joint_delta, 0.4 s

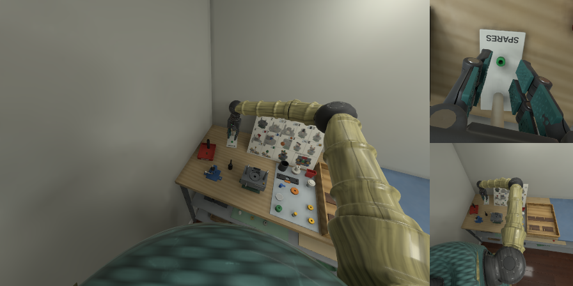R joints 92 23 66 73 -81 -69 -112, 890 -87 957, 0 0 -100, 34 94 0, 36. Torso joints 811. Base. Head 3 46. Camera 131 3 1660, 69 3 -72, 5 -100 0

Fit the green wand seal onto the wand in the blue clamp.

R493499495489500510498500 B500500500
